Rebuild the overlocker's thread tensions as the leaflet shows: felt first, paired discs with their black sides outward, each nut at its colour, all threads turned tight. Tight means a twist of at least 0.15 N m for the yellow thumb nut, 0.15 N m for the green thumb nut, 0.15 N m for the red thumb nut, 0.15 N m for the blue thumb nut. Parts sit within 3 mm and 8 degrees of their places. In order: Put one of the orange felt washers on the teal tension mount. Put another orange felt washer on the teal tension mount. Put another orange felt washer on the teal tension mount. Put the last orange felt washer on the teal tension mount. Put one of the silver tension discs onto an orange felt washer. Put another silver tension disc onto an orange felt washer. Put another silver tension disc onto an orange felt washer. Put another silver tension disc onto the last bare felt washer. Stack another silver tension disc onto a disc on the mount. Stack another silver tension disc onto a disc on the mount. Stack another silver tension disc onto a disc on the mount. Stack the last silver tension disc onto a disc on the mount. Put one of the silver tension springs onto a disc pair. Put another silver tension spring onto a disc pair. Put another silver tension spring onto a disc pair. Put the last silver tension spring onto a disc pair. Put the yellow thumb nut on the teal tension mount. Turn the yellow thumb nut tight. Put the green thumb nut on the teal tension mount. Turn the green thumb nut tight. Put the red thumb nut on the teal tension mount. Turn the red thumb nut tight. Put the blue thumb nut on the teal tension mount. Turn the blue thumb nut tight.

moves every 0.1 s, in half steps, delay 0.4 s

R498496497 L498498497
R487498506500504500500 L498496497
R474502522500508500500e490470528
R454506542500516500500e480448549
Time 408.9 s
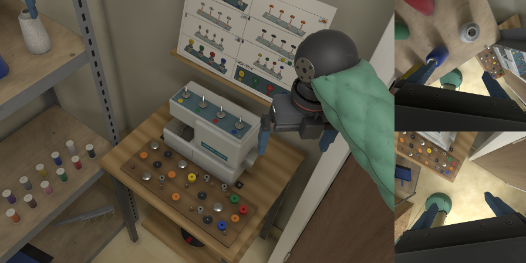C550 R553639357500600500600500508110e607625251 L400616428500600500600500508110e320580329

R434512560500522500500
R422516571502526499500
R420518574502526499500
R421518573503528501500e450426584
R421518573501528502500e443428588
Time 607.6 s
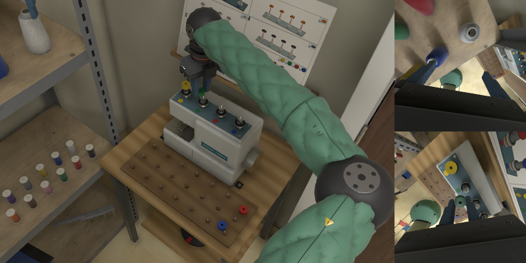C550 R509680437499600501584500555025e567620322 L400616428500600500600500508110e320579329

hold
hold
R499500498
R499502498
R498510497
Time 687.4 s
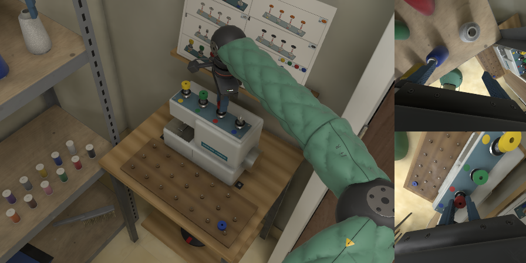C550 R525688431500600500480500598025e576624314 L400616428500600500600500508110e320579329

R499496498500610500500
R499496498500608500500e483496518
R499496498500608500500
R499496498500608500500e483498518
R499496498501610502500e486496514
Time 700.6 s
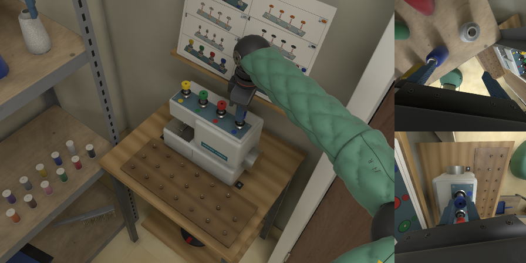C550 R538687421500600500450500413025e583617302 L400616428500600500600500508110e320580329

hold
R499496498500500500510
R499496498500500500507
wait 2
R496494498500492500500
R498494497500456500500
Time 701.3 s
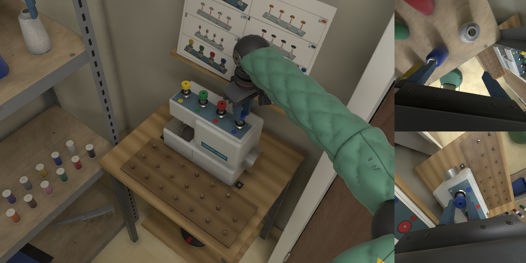C550 R538687421500600500421500439025e583616302 L400616428500600500600500508110e320580329

R498494497500416500500e490512518
R498496497500396500500
R498496497500392500500e489510519
R499498498500390500500
R499494498500390500500e489510517
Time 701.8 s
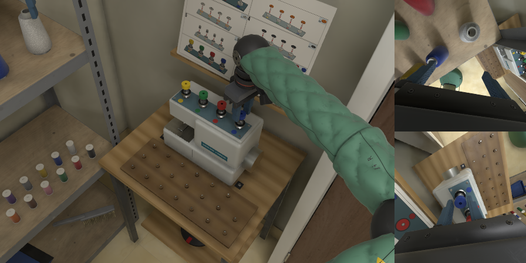C550 R538687421500600500429500430032e583616302 L400616428500600500600500508110e320579329

R498496497500390500500
R498494497500390500500e491510515
R498496497500390500500
R499496498500390500500e489508517
R499498498500392500500
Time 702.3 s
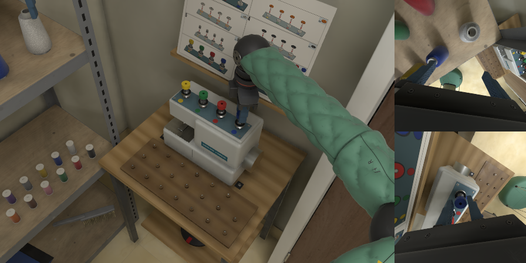C550 R538688421500600500516500401032e583619302 L400616428500600500600500508110e320580329

R497494499502392499500e489510519
R498496497502394499500
R498496497500392500500e489508517
R499498496500392500500
R499496498500392500500e489508517
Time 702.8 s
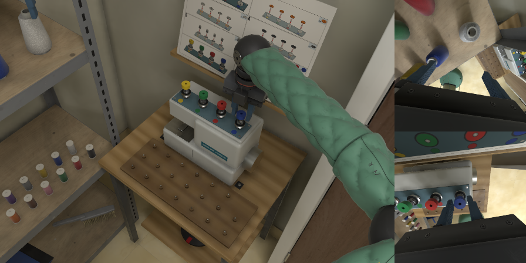C550 R538687421500600500591500460032e584621302 L400616428500600500600500508110e320580329

R498496497500390500500
R496494498500392500500e489508517
R498496497502390499500
R499496498502390499500e489508517
R501496497500392500500
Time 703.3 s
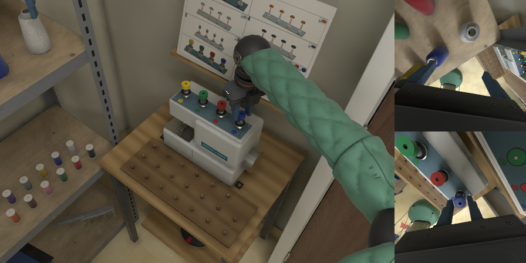C550 R538688421500600500585500553032e585623302 L400616428500600500600500508110e320580329

R498494497500394500500e489506517
R498496497500392500500
R496496498502390499500e489506517
R499498498502392499500
R499496498502392499500
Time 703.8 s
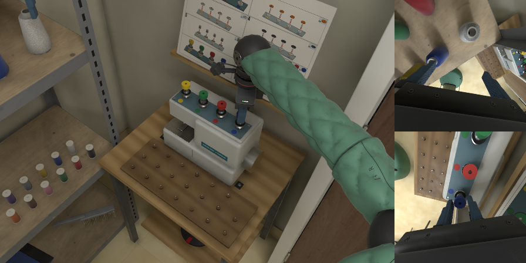C550 R538687421500600500504500600032e585624302 L400616428500600500600500508110e320580329

R499496498500392500500e489508517
R498496497500392500500
R498494497500392500500e488502518
R498496497500396500500
R499494498502434499500
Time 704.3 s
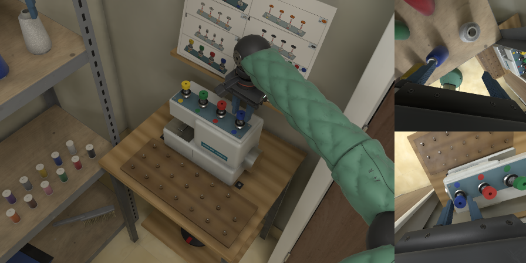C550 R538687421500600500419500559032e585626302 L400616428500600500600500508110e320579329

hold
R498496497500496500500
hold
hold
R499496498500500500493
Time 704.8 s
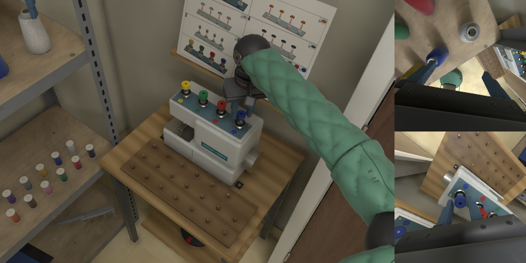C550 R538687421500600500403500478032e585626302 L400616428500600500600500508110e320579329

hold
hold
R499494498500500500493
hold
R499494498502500499493
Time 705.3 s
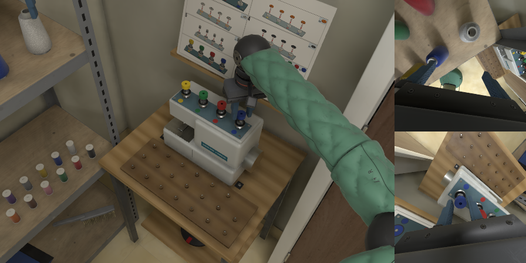C550 R538688421500600500403500476026e585627302 L400616428500600500600500508110e320579329

R499494498502508499500
R499494498500544500500
R499496498500584500500e488500518
R499496498500604500500
R499496498500610500500e488496515
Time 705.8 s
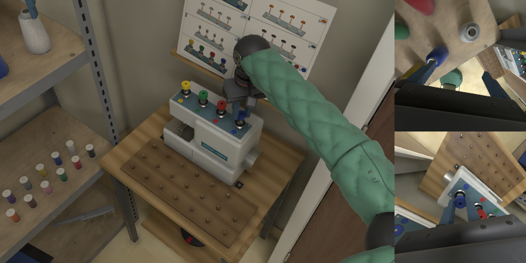C550 R538688421500600500403500476025e585627302 L400616428500600500600500508110e320579329

R499496498500608500500
R499496498500608500500e488496515
R499496498500608500500
R499496498500610500500e488496515
R499496498500608500500
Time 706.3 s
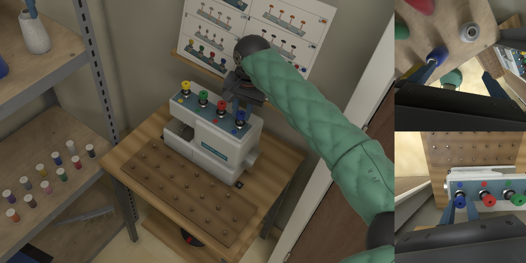C550 R538688421500600500414500552025e585626302 L400616428500600500600500508110e320579329

R499496498500608500500e488496515
R499496498500608500500
R499496498500610500500e488496515
R499496498500610500500
R499496498500608500500e488496515
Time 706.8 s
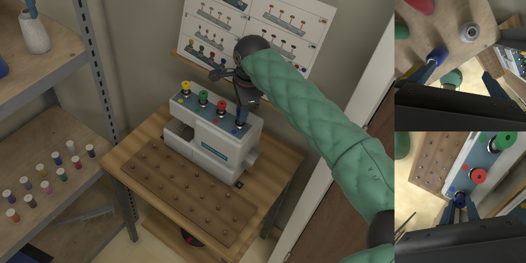C550 R538688421500600500494500600025e585624302 L400616428500600500600500508110e320579329

R499496498500610500500
R499496498500608500500e487492516
R499496498500608500500
R499496498500608500500
R499496498500608500500e488498515
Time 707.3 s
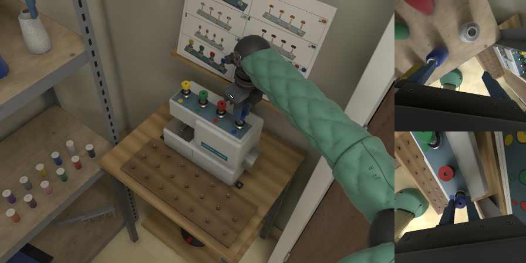C550 R538688421500600500580500561025e585623302 L400616428500600500600500508110e320579329

R499496498500608500500
R499496498500608500500e484492520
R499496498500610500500
R499496498500608500500
R499496498500610500500e487496516
